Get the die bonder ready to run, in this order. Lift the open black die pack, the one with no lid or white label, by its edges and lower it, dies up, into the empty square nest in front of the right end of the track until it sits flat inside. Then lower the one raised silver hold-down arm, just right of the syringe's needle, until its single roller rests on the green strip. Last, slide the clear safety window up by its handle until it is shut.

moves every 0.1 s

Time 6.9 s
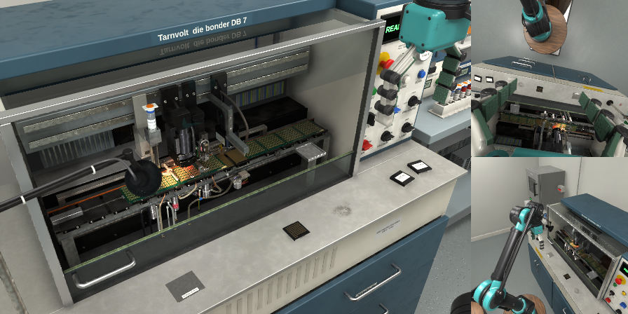C535 R562579395500600500415500447116

R500499499500500500460
R499504502501500500460
R497512506502500501460
R494523512503500502500
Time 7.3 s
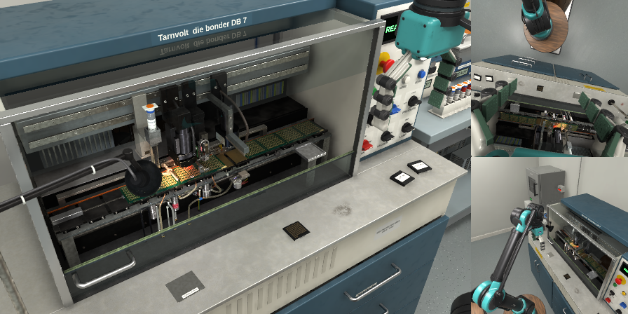C535 R561582397499600501415500447116

R492533517505500503500
R489540521506500504460
R489544523507500504470
R488546524507500505500
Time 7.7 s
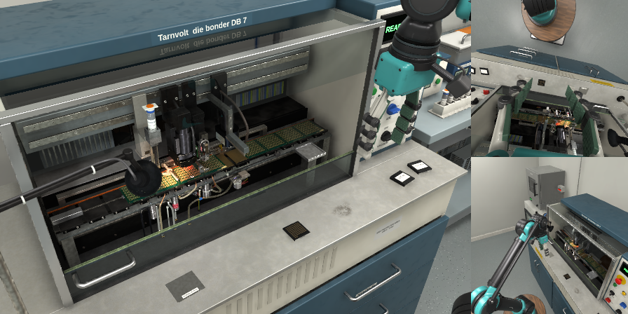C535 R556601407494599510415500447068

R488546523507500505500
R488545523507500504500
R488545524508500504500
R488546524508500504500
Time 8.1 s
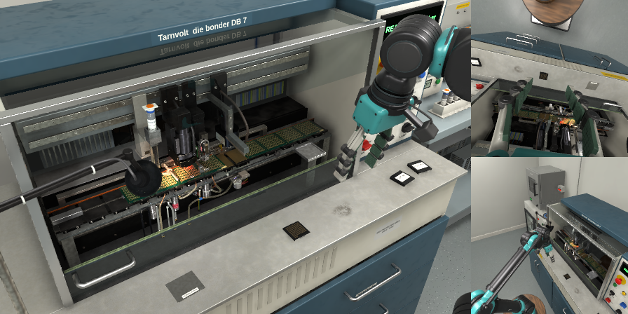C535 R551621417488597520415500447068

R488546523507500505500
R488545524507500505500
R488545524507500504500
R488545523507500504500
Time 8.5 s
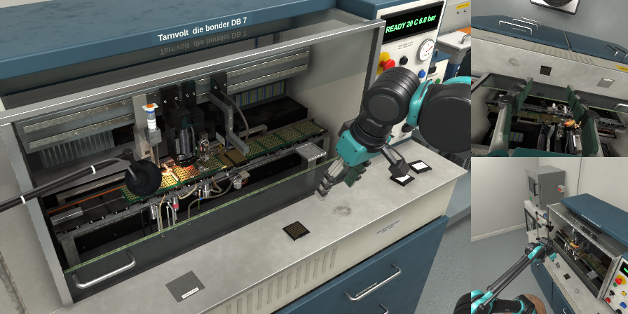C535 R545642428482594529415500447068

R488545524507500504500
R488545524507500505500
R488545524507500505500
R488545523507500504500
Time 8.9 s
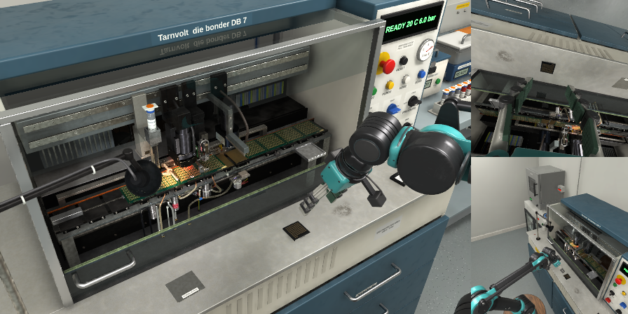C535 R541662438476589538415500447068

R488545523507500504500
R488543523507500504500
R489540521506501504500
R491532517505501503500
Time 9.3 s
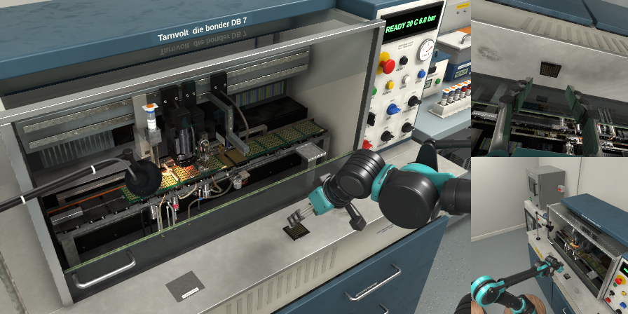C535 R536681448471583547415500447068

R494522512503500502500
R497512506502500501500
hold
hold
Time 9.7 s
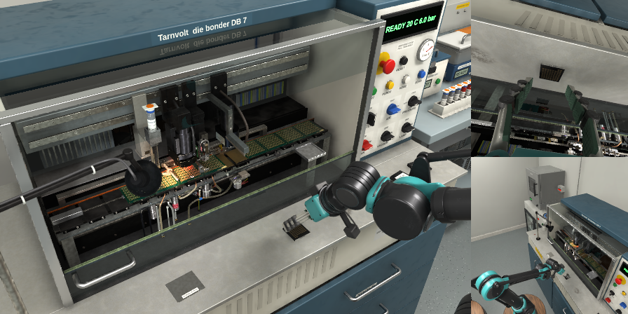C535 R535685450470582549415500447068

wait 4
R500498500
hold
hold
R500500500
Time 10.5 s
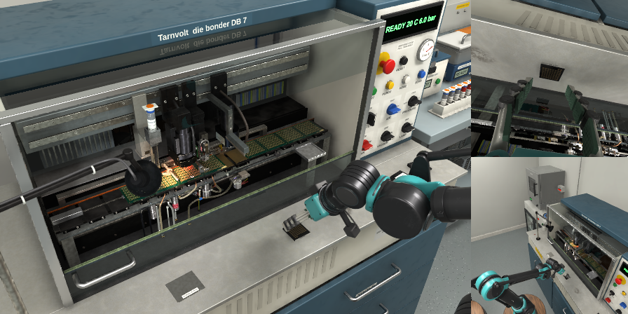C535 R534685450470582549415500447068

R498505502500499500500
R497510505
R497512506
R498511504
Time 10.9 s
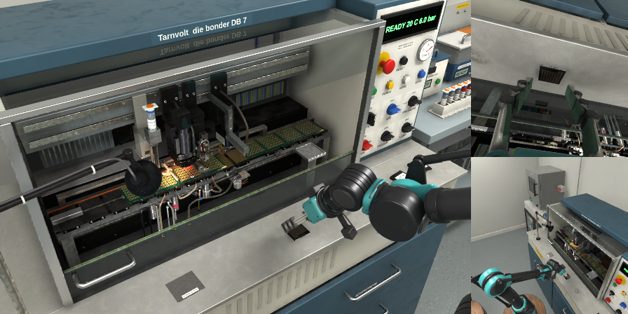C535 R533689452469582549416500447068

R499509502
R500507500
R500504500
hold
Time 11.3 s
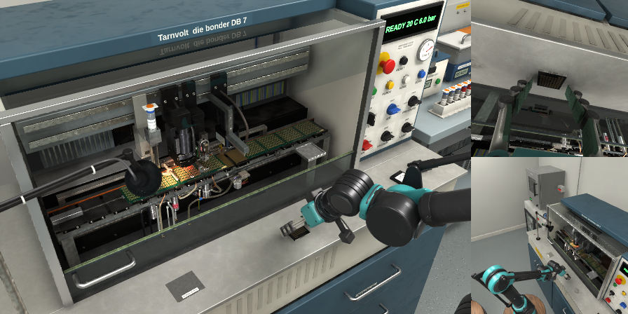C535 R533693453469582549415500447068

hold
R500498499500500500479
hold
hold
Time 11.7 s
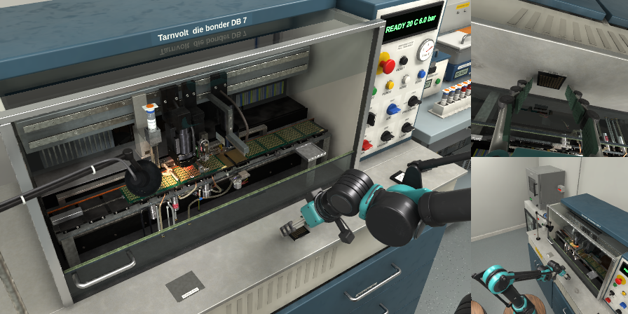C535 R533692453469582549415500447068

hold
hold
hold
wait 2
R501491500
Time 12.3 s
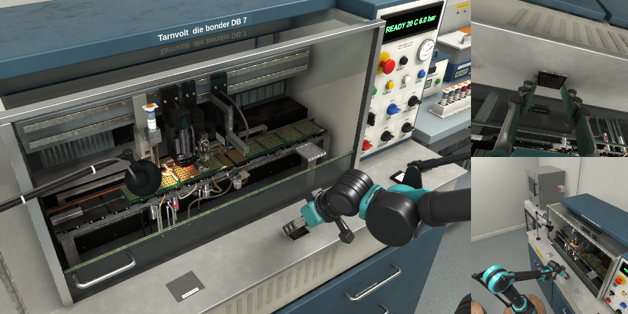C535 R533692453469582549415500447050

R502482502
R505474506
R508470513
R513467521
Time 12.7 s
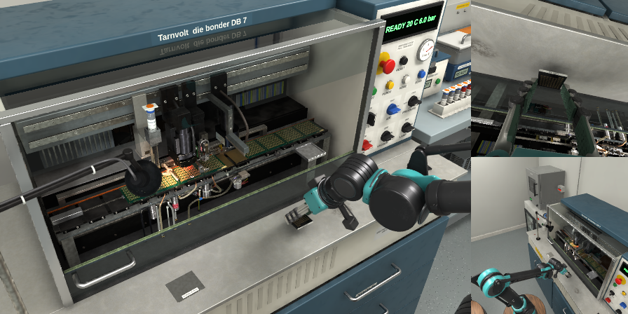C535 R535683456470582548416500446050

R518465529
R521464533
R520465534
R518468536
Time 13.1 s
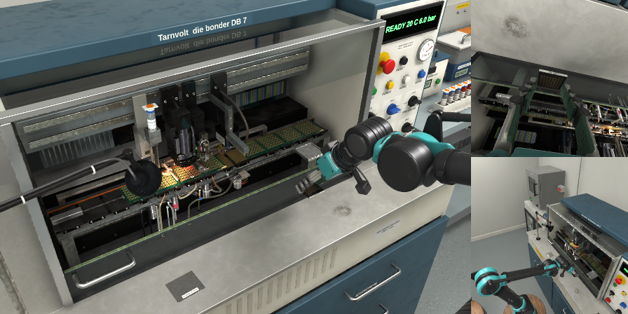C535 R542670467469582548416500446050

R515471539501500500500
R510478540
R505485540
R500493540
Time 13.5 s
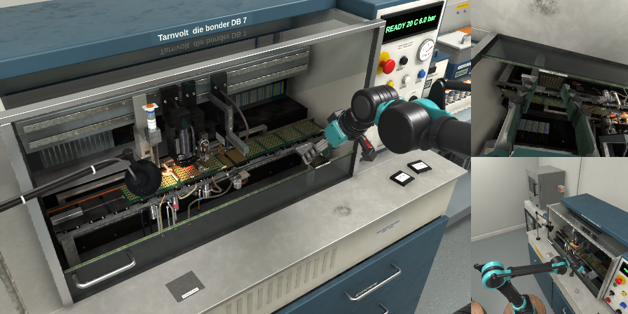C535 R548659484469582548416499446050

R496497538
R495499529
R497500519
R499500509
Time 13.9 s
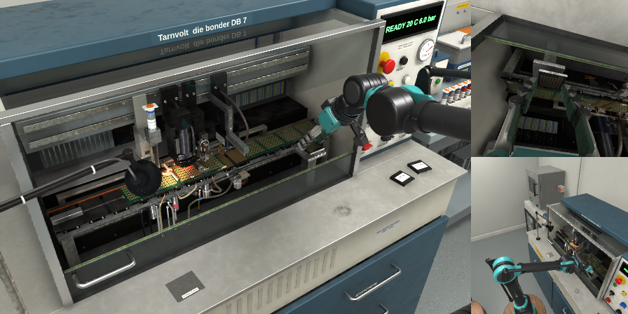C535 R546658499469582548416500446050

hold
hold
hold
hold
R500503502
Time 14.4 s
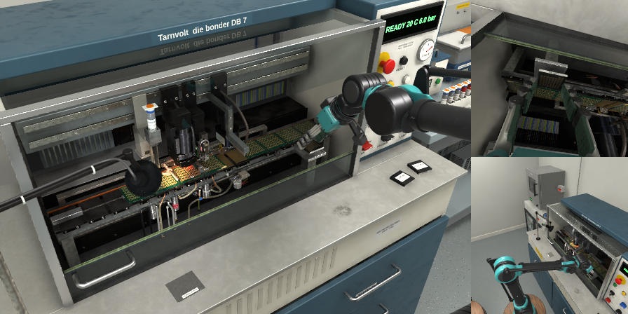C535 R546659500469582548416500446050

R500507506
R500507506
R500505503
R500504500
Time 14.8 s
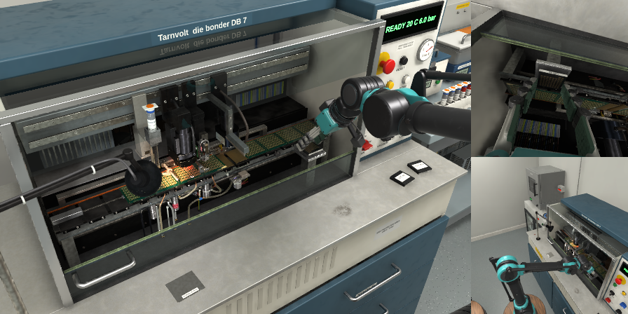C535 R546662502469582548416500446050

R500504499
R500503499
R500503499500500500510
hold
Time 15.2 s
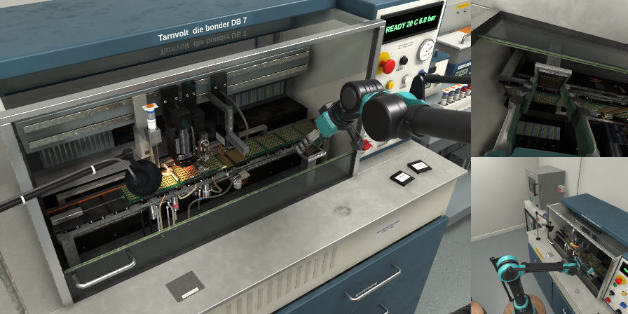C535 R546664502469582548416500446050

hold
hold
hold
hold
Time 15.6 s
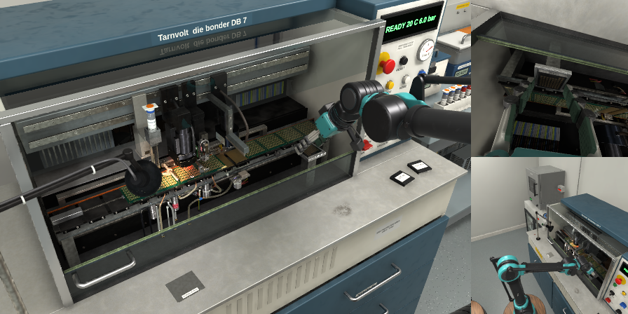C535 R546664502469582548416500446060

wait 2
R500490496
R497482492501500500460
R483484484504500501460
R467491477506500502460
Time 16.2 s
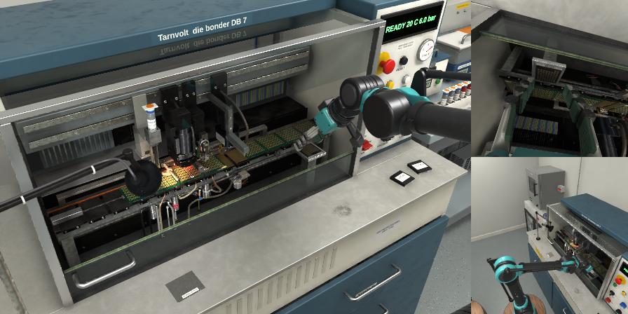C535 R543659499469581550416501446060

R458495472508500503500
R454497471509499504500
R452498470509499504462
R452498470509499504500
